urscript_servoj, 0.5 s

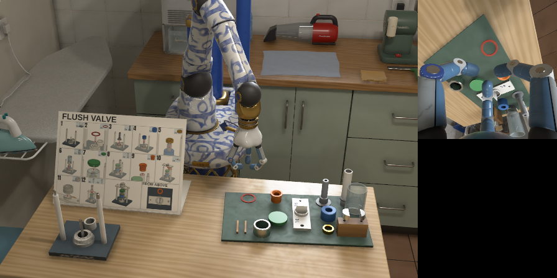R joints -28 14 7 123 -2 43 -84, 362 207 133, 0 1 -100, -51 86 0, 24, tips 0 -22 133, 17 10 133, -16 9 133. Torso joints 577. Base. Camera 1836 309 1102, -85 -13 -51, -14 99 -1
servoj([-0.4901, 0.2431, 0.1221, 2.1448, -0.0396, 0.7483, -1.4653])
rq_move(211)
set_thumb([0.000, -0.022, 0.133])
set_index([0.017, 0.010, 0.133])
set_middle([-0.016, 0.009, 0.133])
set_torso([0.577])
set_base([0.000, 0.000, 0.0000])

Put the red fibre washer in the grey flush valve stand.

servoj([-0.4913, 0.2431, 0.1225, 2.1447, -0.0399, 0.7488, -1.4635])
rq_move(243)
set_thumb([0.000, -0.014, 0.133])
set_index([0.009, 0.005, 0.133])
set_middle([-0.007, 0.004, 0.133])
set_base([0.000, 0.000, -0.0003])
